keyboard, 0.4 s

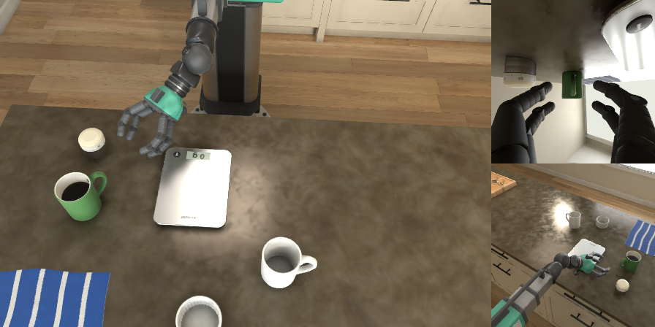R -249 809 609, -58 47 -67, 76 0 -65, 62, tips 18 -39 147, 18 39 147, -18 39 147, -18 -39 147. Camera 893, 1 83 56, 100 -1 0

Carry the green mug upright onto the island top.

esc
